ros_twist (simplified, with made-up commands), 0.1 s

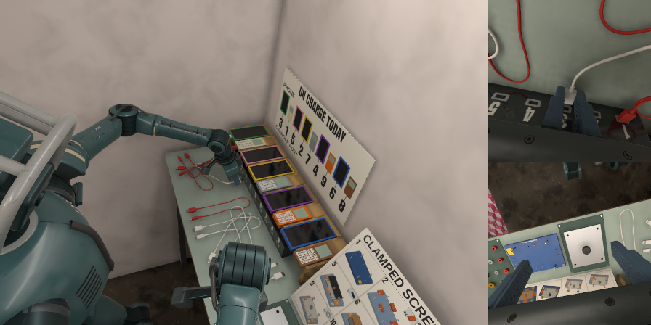R 362 -206 268, 0 0 -100, 0 100 0, 110. L 571 357 34, 35 1 -94, 0 100 1, 15. Base. Camera 257 -405 866, 30 68 -67, 94 -33 9

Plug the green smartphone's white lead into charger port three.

right_twist: {linear: {x: 0.000, y: 0.000, z: 0.000}, angular: {x: 0.00, y: 0.00, z: 0.00}}
right_gripper: {position: 0.110}
left_twist: {linear: {x: 0.004, y: -0.002, z: -0.005}, angular: {x: 0.00, y: 0.00, z: 0.00}}
left_gripper: {position: 0.007}
cmd_vel: {linear: {x: 0.000, y: 0.000}, angular: {z: 0.00}}
